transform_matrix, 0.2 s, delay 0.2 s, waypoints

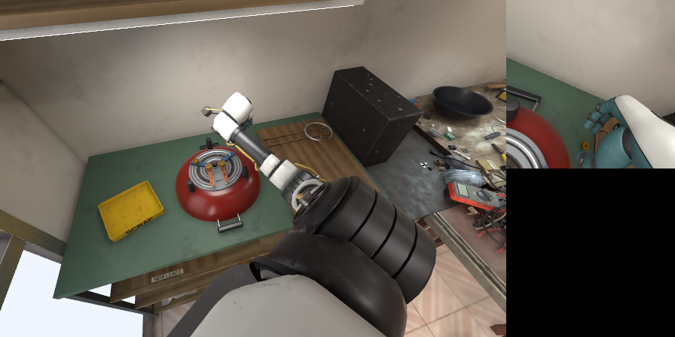R 484 -523 165, 0 0 -100, 61 -79 0, 32, tips 16 23 124, 24 70 125, 6 71 125, -10 40 66, -21 39 60. Base. Head -51 51. Camera 39 -65 732, 40 -49 -78, -78 -63 0
matrix: 0.790 0.613 0.003 0.484 0.613 -0.790 -0.002 -0.523 0.001 0.003 -1.000 0.165; gripper: 0.032; thumb: 0.016 0.023 0.124; index: 0.024 0.070 0.125; middle: 0.006 0.071 0.125; ring: -0.010 0.040 0.066; little: -0.021 0.039 0.060
base: 0.000 0.000 0.000
head: -0.890 0.888

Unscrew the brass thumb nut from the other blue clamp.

matrix: 0.943 0.333 -0.005 0.508 0.333 -0.943 0.001 -0.451 -0.004 -0.002 -1.000 0.171; gripper: 0.033; thumb: 0.015 0.023 0.124; index: 0.024 0.071 0.125; ring: -0.010 0.040 0.065
